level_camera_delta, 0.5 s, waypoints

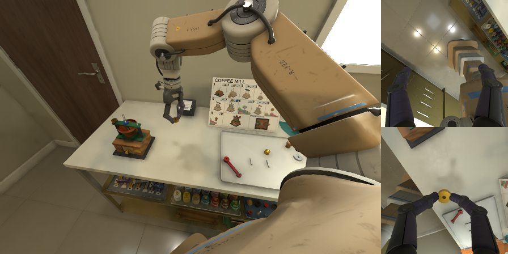R -63 359 454, 0 100 0, 61 0 79, 18, tips 0 -18 145, 0 16 145. L -416 152 -16, 0 100 0, 81 0 58, 126, tips 0 75 146, 0 -74 147. Base. Head -36 42. Camera 590, 0 67 74, 100 0 0

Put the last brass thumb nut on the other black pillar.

R499499499500500500485t500519492i500473487 L499500499500500500500 B588583501
